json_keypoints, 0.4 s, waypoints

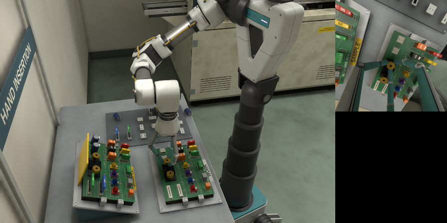R 415 49 65, 2 1 -100, -92 39 -2, 21, tips 0 -17 201, 14 7 201, -16 7 200. Base. Camera 758 748 892, -35 -71 -61, -89 45 -1
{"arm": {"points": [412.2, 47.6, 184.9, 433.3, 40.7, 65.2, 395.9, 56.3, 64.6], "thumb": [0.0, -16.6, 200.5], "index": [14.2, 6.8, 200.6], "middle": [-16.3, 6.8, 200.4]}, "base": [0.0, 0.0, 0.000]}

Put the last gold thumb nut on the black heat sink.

{"arm": {"points": [411.7, 45.8, 184.1, 415.7, 34.9, 64.0, 411.8, 59.7, 64.3], "thumb": [0.0, -4.1, 197.3], "index": [10.6, 4.4, 199.6], "middle": [-3.3, 7.5, 197.8]}}
